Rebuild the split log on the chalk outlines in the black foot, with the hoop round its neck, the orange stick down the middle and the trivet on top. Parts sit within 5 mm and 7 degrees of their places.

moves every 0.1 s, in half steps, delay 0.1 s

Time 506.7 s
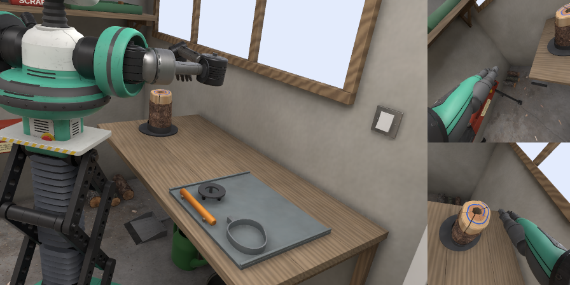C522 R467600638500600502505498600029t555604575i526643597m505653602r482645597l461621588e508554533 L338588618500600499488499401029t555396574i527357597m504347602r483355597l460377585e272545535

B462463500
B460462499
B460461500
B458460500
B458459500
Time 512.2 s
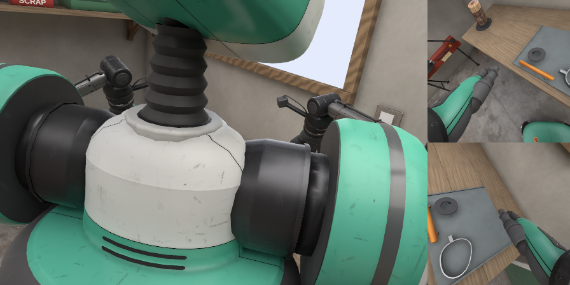C522 R564606468471593477536532587029t555604575i526643597m505653602r482645597l461621588e601557377 L464598456526592471522465409029t555396574i527357597m504347602r483355597l460377585e395578401

R493522485480532530500 L575534506477466473500
R495522484483532530500 L575534506480464473500
R497522483485532531500 L577534507481464471500
R496524482488532533500 L576534504483464470500
R495524484489532534500e515518476 L576534504485466469500
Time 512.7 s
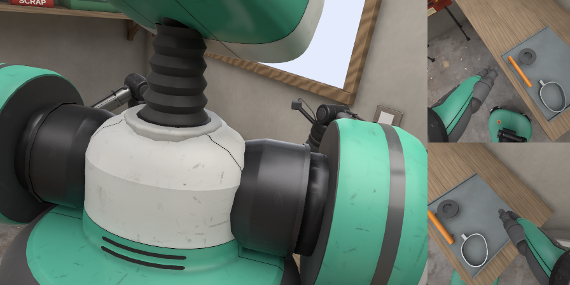C522 R562611464441577476546557568029t555604575i526643597m505653602r482645597l461621588e602562374 L485606458556576467536442427029t555396574i527357597m504347602r483355597l460377585e407588403

R496524482491532533500 L576534504488466469500
R494522481492530534500 L578534503489464467500
R493526480494530535500 L576536501491464466500
R494524481497532535500 L577536500493464465500e529544471
R494524481497532535500 L577536500495466466500
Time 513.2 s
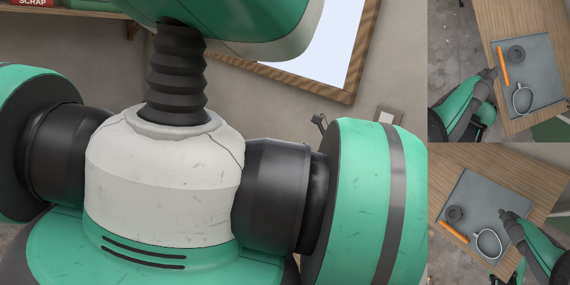C522 R559616460416554491542575551029t555604575i526643597m505653602r482645597l461621588e607568366 L505614459582553482537425446029t555396574i527357597m504347602r483355597l460377585e416599398

R493524480499530534500 L574534500497466468500
R493520482502528531500 L569530501498470469500
R495516486502522524500 L553524499501476476500
R496510492501514516500 L534516498502484484500
R496506495501506508500 L516506499
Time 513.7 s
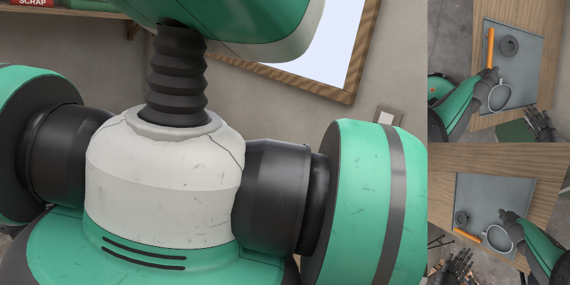C522 R557621457406531512533585542029t555604575i526643597m505653602r482645597l461621587e610573356 L522620460595531503529415456029t555396574i527357597m504347602r483355597l460377585e424608390

L504502501500496497500
L499500502500498500500
hold
hold
R491502496499502504500 L508504496499502494500
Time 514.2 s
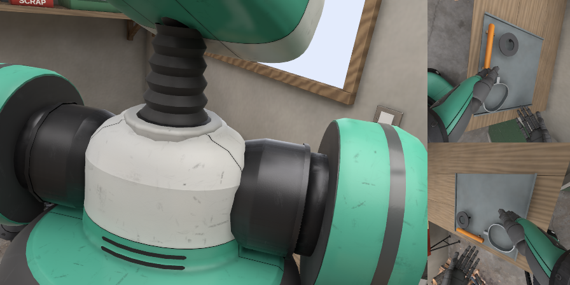C522 R557621457405528513531585541029t555604575i526643597m505653602r482645597l460622587e610573355 L523621460596529506528415456029t555396574i527357597m504347602r483355597l460377585e424609390

R480506493498504513500 L513508492498504486500
R467514488499504522500 L521514488497504478500
R459518485498504526500 L525518486496504475500
R465526487500504520500 L522528487495502479500
R478530493499502512500 L516532492497502488500
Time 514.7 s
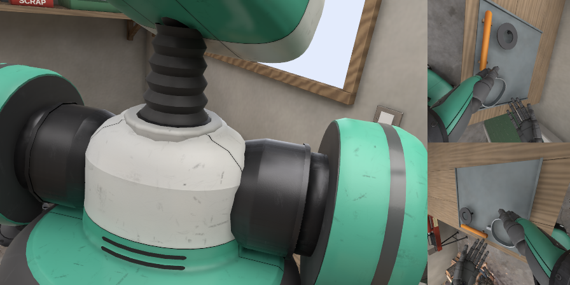C522 R550623454402514516519590539029t555604575i526643597m505653602r482645597l460622587e609578353 L528624457599514502514410458029t555396574i527357597m504347602r483355597l460377585e426612385

R485532497 L512532497
R487528498 L512526497
R486516499 L514516498
R484506498l500502498e499498504 L515506496
R481500499e500496503 L518500496
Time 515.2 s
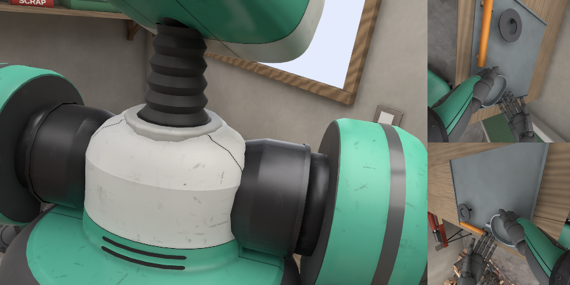C522 R546629454402511517517591539029t555604575i526643597m505653602r482645597l460622587e608581354 L532630456599511501510410459029t555396574i527357597m504347602r483355597l460377585e428613384

R483498500e500498503 L518500496
R481500499l499501498e498500503 L517500497
R481500499m499500500 L518500496
R480500500500500503500m499499501r500498503l499500500 L518498496
R481500499l500499501 L516500495
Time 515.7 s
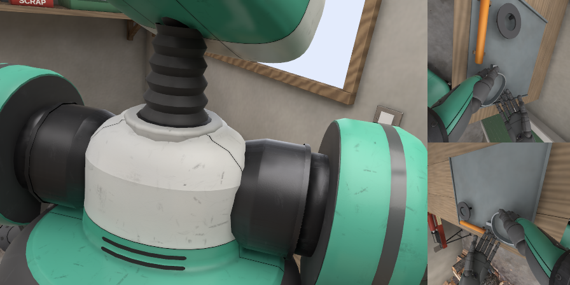C522 R543629454402513517519590539031t555604575i526643597m505656599r482648594l460624584e608580354 L535630456599512502512410458030t555396574i527357597m505344599r483352594l460377585e431613384

R484500498m499497504r500496505
Rm499495505r500494508 Lm499503504
Rm498495506r499493509 Lr499504505
Rm498494507r499492509 L510498497m498504506r499504506
Rm498495506r499492509 Lm498506507r499505506
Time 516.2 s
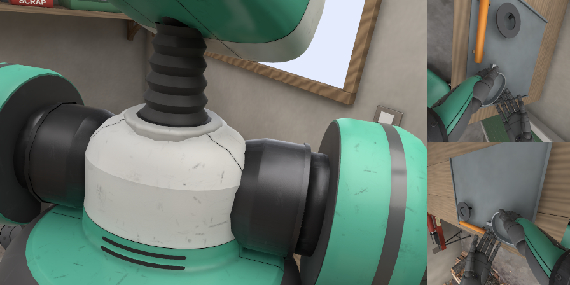C522 R542630454403514518520590539031t555604575i526643597m505656598r483649593l460623585e608580354 L536630455599514503514410458031t555396574i527357597m505343598r483351592l460377585e432613384

R484498501m498494507 L511496496m498507508r499506508
R482492504m499494507 L513492492m497507508r499509510
R480484503m499494507r501492509 L516484492r499509510
R480474503m500493508r502491509 L516474492m497507508r499510511
R483462503r502490510 L518460496m498508509
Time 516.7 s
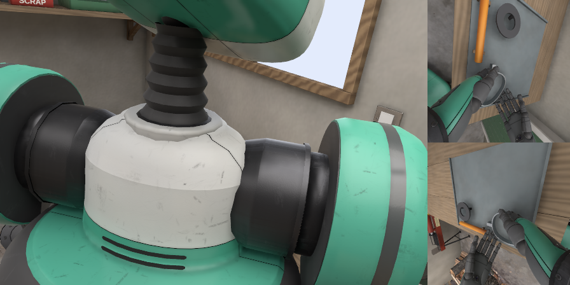C522 R542629454403515518521590538031t555604575i526643597m503656598r481648593l460623585e608579355 L536629455599515503515410458031t555396574i527357597m504343598r481351593l460377585e432613385

R485452507m501492509r502490511 L517450500500502490500r501510511
R489444512502496511500m501491510r502489512 L521442508m499509510r502510512
R493438522502494511500r502488513 L525436516498500489500m500510511r502511512
R499434532502492511500m501491510r502488513 L530428527498498489500r502512513
R503426540502492511500m500491510r502488513 L534424535m500511512r502512513
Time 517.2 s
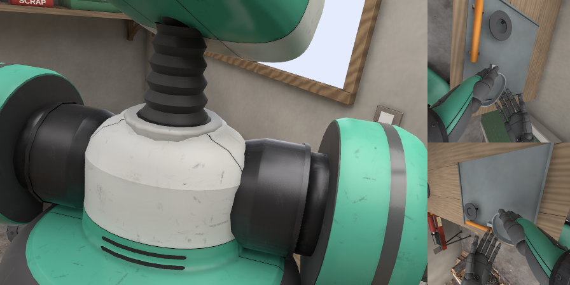C522 R544617457403515517521590539030t555604575i526643597m504655600r482647594l460623585e609575357 L538617458599515504516410459031t555396574i527357597m504344599r481352594l460377585e435610390

R506424542502492511500m500491510r502490511 L536420542501498488500r503513513
R508422543502492511500m500491510r502489512 L537418545501498488500m499511511r503513513
R508422543502490511500r502488512 L535416543499496487500m499511511r502513513
R507420545502490511500 L536418542r502513513
R507420545502490511500m500492508 L536418542500498490500
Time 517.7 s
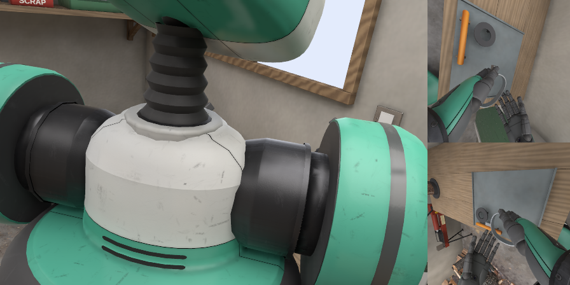C522 R550599468402516513520590539030t555604575i526643597m505654602r482645597l460623585e605570367 L543599470598515509517410459029t555396574i527357597m505348603r482355597l460377585e445601401

R507422545r501489511 L536418542500498490500m498508508
R505428541501492513500m499492508 L536422539501496488500
R501434536501492513500m499491508 L533434532
R497446528502492511500 L529446524501498488500m498506506
R490460520 L527460515m498505505
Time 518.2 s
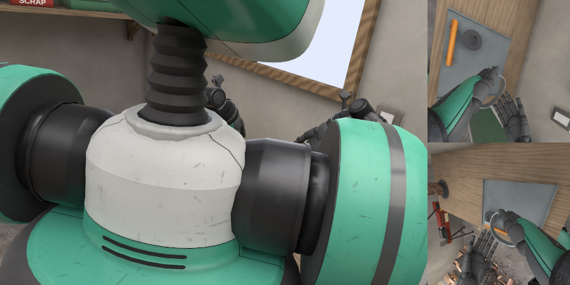C522 R556583478402515509517590540029t555604575i526643597m504653602r482644598l460623585e598562378 L548583481598515512519411459028t555396574i527357597m505349605r483355597l460377585e454590410

R485474514 L522474504
Rr503491509 L518484496498502489500m497504504r500512512
Lm497504504
Rm501492509r503492509 L515492493m497504504
Rr503491509 Lm497504504
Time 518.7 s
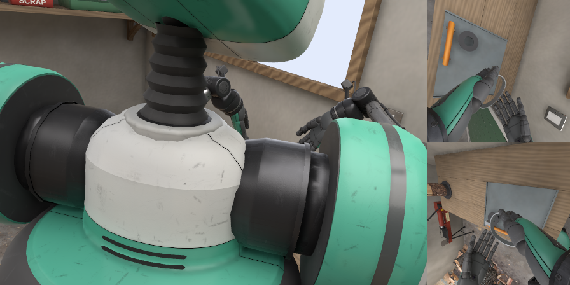C522 R557580481402516508518590540029t555604575i526643597m504653602r482644598l460623585e596560381 L549579483598515513520411460029t555396574i527357597m505348603r482354596l460377585e455588411

Rr503492508 Lm497504504r501513512
Rr503489510 Lm497504504 B501501500
Rr503491509 B503503500
Rr502491508 Lr501514513 B506506500
Lm498504504 B509509500
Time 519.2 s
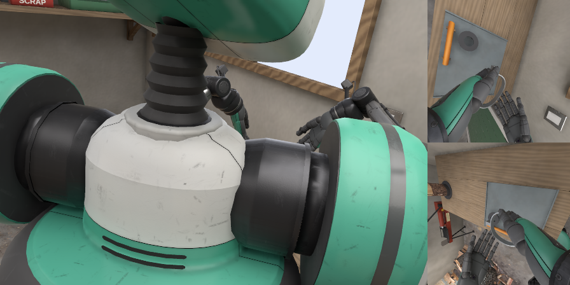C522 R557579481402515508517590540029t555604575i526643597m505653602r483644598l460623585e595560382 L549579484598515513520411460029t555396574i527357597m504347602r482354596l460377585e454588412

Rm499492509 Lr501514514 B512511500
Rr502491509 B514513500
Rr501492509 B517516501
Rm499490510 Lm498503504r502515514 B519518501
Rm499489511 B521520500
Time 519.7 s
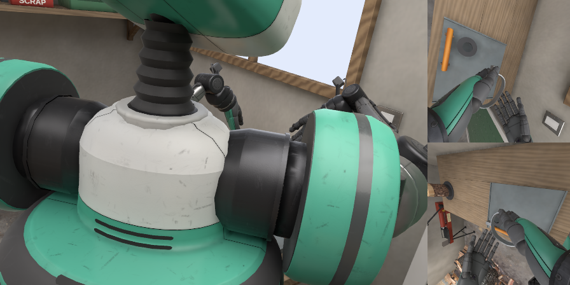C522 R552579490401515508517590541030t555604575i526643597m505654602r483645597l460623585e590560391 L544579492598515513520410460029t555396574i527357597m504347602r482354596l460377585e449588421

Rm499489510 B523522500
Rm499490509 Lm499503503 B526525500
R478494499m499491508 Lm499502502r502515515 B528527501
Rr502492508 Lr502516515 B530529501
Lm498503503 B531531501
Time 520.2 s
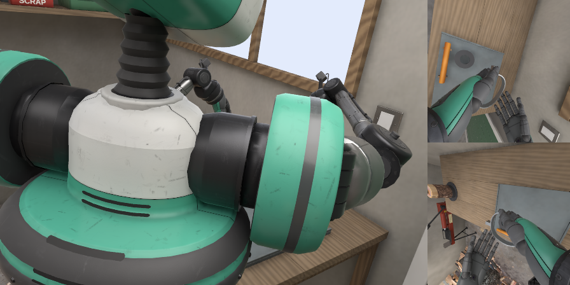C522 R543579505402515508517590540029t555604575i526643597m504653602r482645598l460623585e581560407 L535579507598515514520410460029t555396574i527357597m504347602r482354596l460377585e439588437

Rm499491509 Lm498503503r502516515 B533532500
Rr502492508 B535533500
Rm500490510 Lr502516515 B537535501
Lm498502502r501517515 B538537501
B540538501
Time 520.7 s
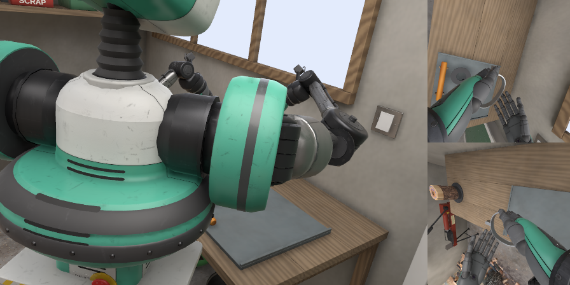C522 R530579525401515508517590540029t555604575i526643597m504653602r482645598l460623585e568560428 L522579528598516514520411460029t555396574i527357597m504347603r483354597l460377585e426588458

Rr502492508 B541539500
Rm499490511 B542540501
Lm498501501 B542541501
Rr502492508 B543541501
Rm499490510 B544542500
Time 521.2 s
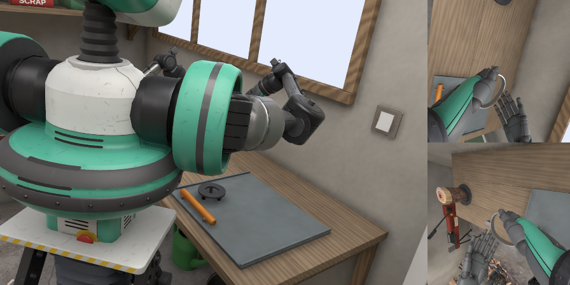C522 R514579551401515507517590540030t555604575i526643597m504654602r482645597l460623585e552560453 L506579553598516514520410460029t555396574i527357597m504347603r482355597l460377585e411588483

B544542500
Rm499491509 Lm499501501r502517515 B544542501
Rm499490510 B544542501
B544543501
B544543500
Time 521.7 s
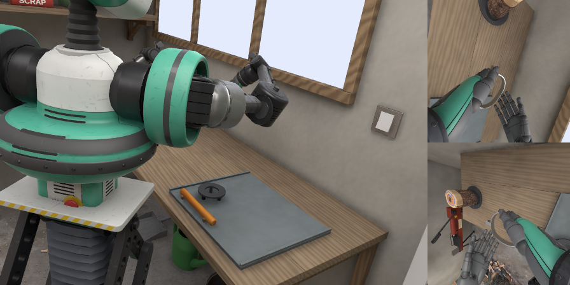C522 R498579577401515507517590541030t555604575i526643597m504654602r483645597l460623585e536560480 L490579580598516514520410460029t555396574i527357597m504347602r483355597l460377585e395588509

Lm499500501 B544542501
B543541501
Lm499501501 B542540501
Rm500490510 Lm499501501r500517516 B541540500
Lm499500499 B541539501
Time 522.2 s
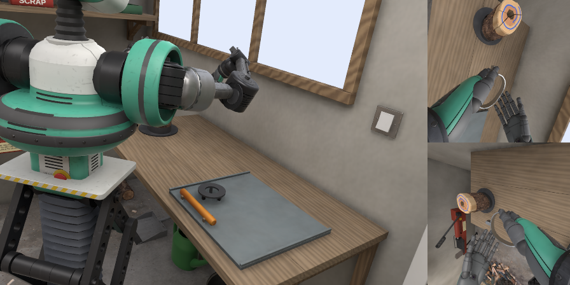C522 R481580603401516507517590541030t555604575i526643597m504654602r483645598l460623585e520560506 L473579606598515514520410460029t555396574i527357597m504346602r483355597l460377585e379588535

B539538501
Rm499490510r501493507 Lm500501500 B538536501
Lm500501502 B536535500
Lm500502502 B535533500
Lr501518516 B533532501
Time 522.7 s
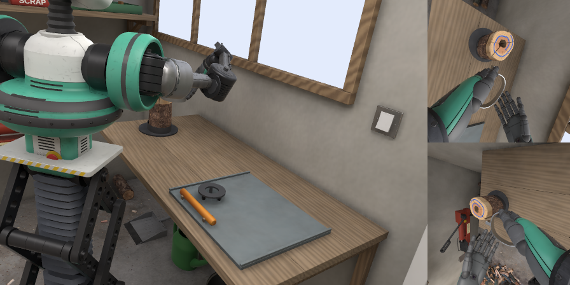C522 R465579628401515507517590541030t555604575i526643597m505654602r483645597l460623585e506560528 L458579630598515514520410461030t555396574i527357597m503346601r482354596l460377585e365588557

Lm501501501 B531530501
Lm501502502 B529528501
Rm499489510 Lr501518516 B528526500
B526524500
Rr501493508 B523522500
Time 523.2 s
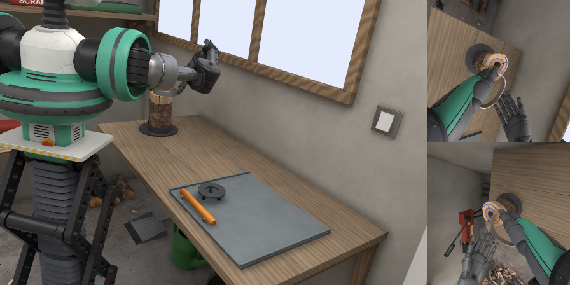C522 R455579644401516507517590541030t555604575i526643597m505653602r483645597l460623585e495560546 L447579646598515515520410461029t555396574i527357597m505347602r483355597l460377585e354588574

B520520501
Rm499489511 Lr501518516 B518518501
Rm499488511 Lm500500501 B516515500
Rr501493507 B513512500
Lm499501501r500519516 B511510500
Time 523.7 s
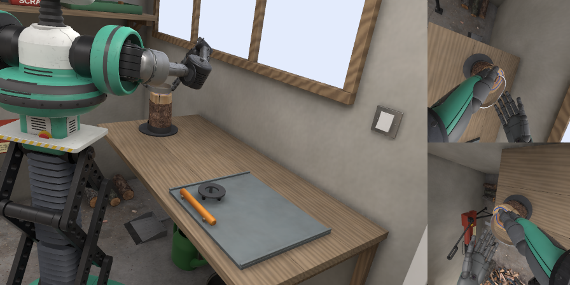C522 R448579655401516507517590541029t555604575i526643597m505653602r482645597l460623585e489560556 L440579658598515515520410461029t555396574i527357597m505347602r483355597l460377585e347588584

Rm499489511 Lm499501501 B508508500
Rr501493507 B506506500
hold
Rm499488512 Lm500500499
Rr501492508 Lm500499499
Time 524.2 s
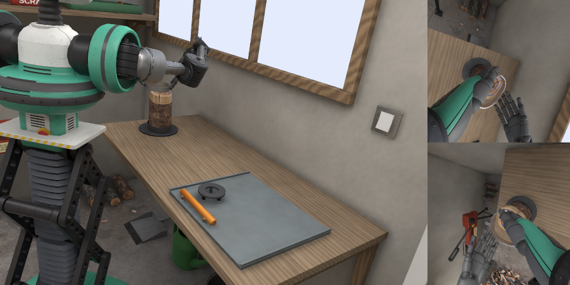C522 R446580659401516507517590541030t555604575i526643597m504653601r482645597l460623585e487560559 L438580661598516515520410461029t555396574i527357597m504347603r482356598l460377585e345588587

L518492493r501517515
hold
hold
hold
Lr502518516
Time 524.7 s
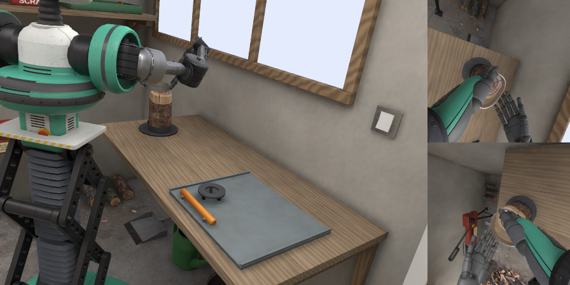C522 R446579659401516507517590541029t555604575i526643597m504653602r482645597l460623585e487560559 L438579661598516515520410461030t555396574i527357597m504346602r482355597l460377585e345588587

hold
hold
R483496500502494511500 L518496496503500490500
R488500503502492511500 L521498498504500488500e500504497
R494504505504490511500r502493508 L529502501507498488500e498502499
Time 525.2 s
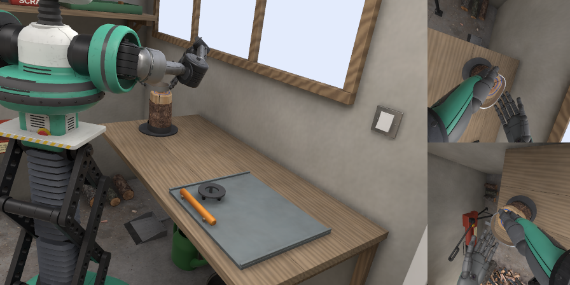C522 R446580659401516506517590541029t555604575i526643597m504653602r482644598l460623585e486560560 L438580661597516516521411460030t555396574i527357597m504346602r483355597l460377585e345587587

R498506506506490509500m499489512 L532504504507496488500e501502498
R496506505506490509500 L532504501506496489500e504502498
R493502502504492511500 L527500497504498488500r500519517e501502498
Rm499489511r501494507 L520496497e501502498
Rm499488512
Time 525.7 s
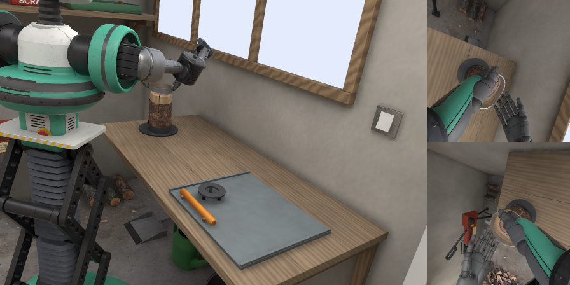C522 R450582661401516503515588545030t555604575i526643597m504654602r482645598l460623585e483559562 L442582663597514520522412458030t555396574i527357597m504346602r483355597l460377585e344586588

Rr501494506
Rm499489511r502493507
Rm500489511
Rr502494506
Rm500489510r502493507
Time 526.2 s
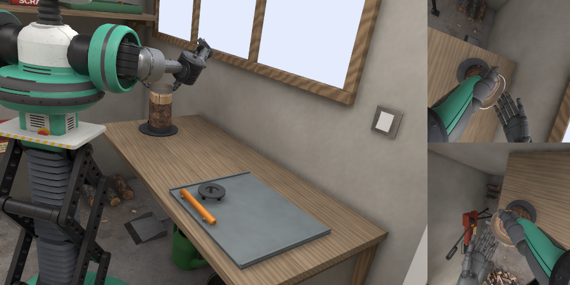C522 R450582661401516503515588545030t555604575i526643597m504654601r482645597l460623585e483559562 L442582663597514520522412458030t555396574i527357597m504346602r482355597l460377585e344586588

hold
R481498496m499488511r501493507 L515494493503502490500
R482502494502494511500m499488512 L518498493506504489500r500520517
R484508495504494511500m499487512 L518504493506504489500
R482512494 L515510493
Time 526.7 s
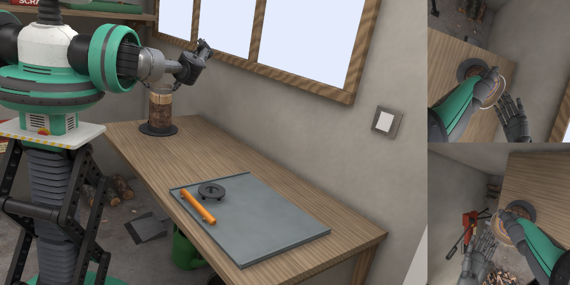C522 R450583661401516502515587546030t555604575i526643597m504654601r483645597l460623585e483560562 L442583663597514520522413456030t555396574i527357597m504346602r482355597l460377585e344587588

R481516496 L515514493503502490500r501520517
R481516496502496511500m499487513 L515514493
R480520497m499486513r501493507 L515516496
R481522496m499487513 L515520496r502519516
R480524497 L515522496
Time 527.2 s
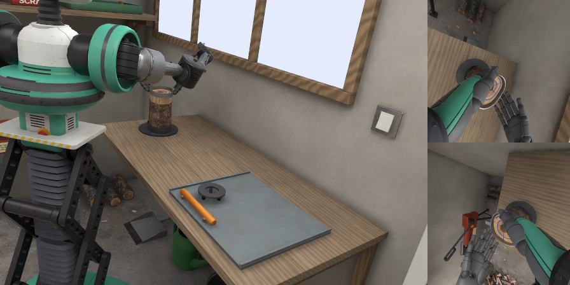C522 R450588660401516503515587548029t555604575i526643597m504653602r482644598l460623585e484563561 L442588663597514520522413455030t555396574i527357597m504346602r482355598l460377585e344589586

R480524497r501493507 L515522493
R478522496m499488512 L514520495
R479518495 L514514495
R481510496 L515506496
hold
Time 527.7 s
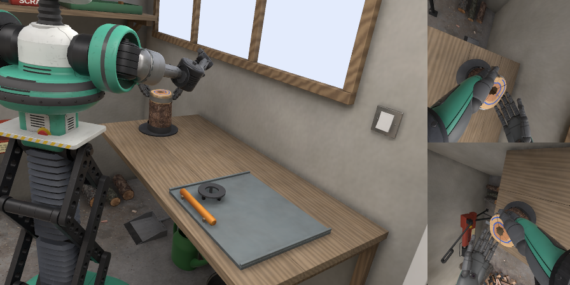C522 R450594660401516503515587548030t555604575i526643597m504653602r482644598l460623585e483565561 L442594662597514520522413455030t555396574i527357597m504346602r483356598l460377585e343592585

Rm500488512
R478496496
Rm500488511 Lr500518515
Rm499489511
R482498497r502494507 L514492495
R495498496501498506500m499488511 L501494498502502494500r500517515
R511498496500500500500 L487494501500500500500
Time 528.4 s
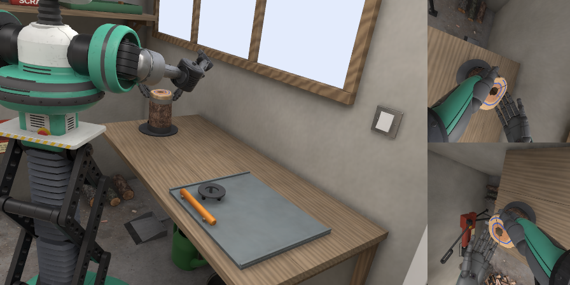C522 R451595661401516503516586548029t555604575i526643597m504652604r483643600l460623585e483565561 L442595662597515520523414455030t555396574i527357597m504346602r482358600l460377585e343592585

R519488494r501495505 L482486501r500516513
R521472495m500492507r500499501 L480468500r501514510
R518440496r499505495 L481440499r501508506e474480518
R514418498m500505495r499506494 L483418500r500497498e472462531
R511418498m501509492r499505495 L488418499r500486490e481460529
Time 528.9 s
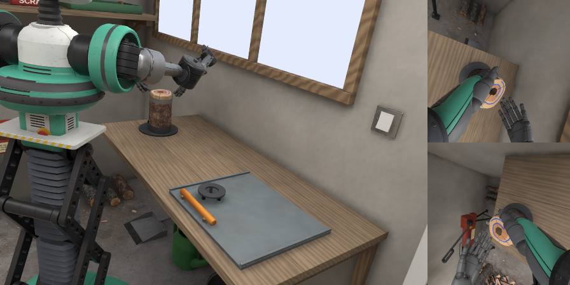C522 R456584660401516503516586548024t555604575i526643597m504642613r483643600l460623585e484560561 L437584663597515521523413455030t555396574i527357597m504346602r483374614l460377585e338588588

R508438499m501510491r499502497 L491438498r500486488
R506464499m500507494 L496464499r500489491
Rm500504496r500502498 Lr500493492
Rr500502497
Lr500497497
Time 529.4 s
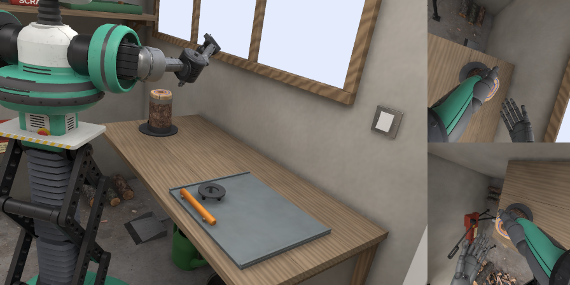C522 R457576660401516503515587548029t555604575i526643597m504652604r483644599l460623585e484557562 L436576663597514520522413455030t555396574i527357597m504346602r483357601l460377585e338584591

Rm500499500 Lr499497497
Lr499497496
Rm500503496r500501499 Lr500498497
Rt511492504i498496505m500501499 Lr500498498
Rt523468520i494485515m499458519r501474516l501492508 Lr500499498
